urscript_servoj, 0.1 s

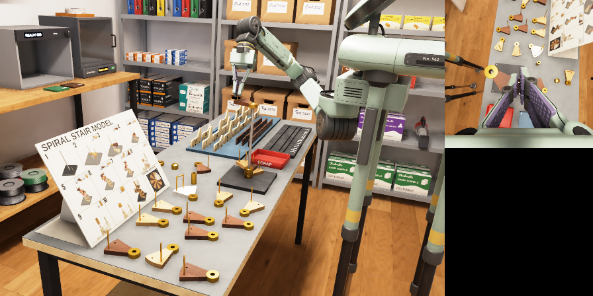R joints 58 100 -49 110 -44 99 -33, 564 81 331, -11 48 -87, 97 22 0, 3. Torso joints 609. Base. Camera -26 1309 604, 44 -83 -34, -88 -48 4
servoj([1.0198, 1.7475, -0.8536, 1.9160, -0.7721, 1.7264, -0.5694])
rq_move(249)
set_torso([0.609])
set_base([0.000, 0.000, 0.0000])

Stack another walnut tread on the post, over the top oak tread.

servoj([1.0268, 1.7317, -0.8629, 1.9347, -0.7823, 1.7191, -0.5711])
rq_move(255)
set_base([0.000, 0.000, -0.0001])
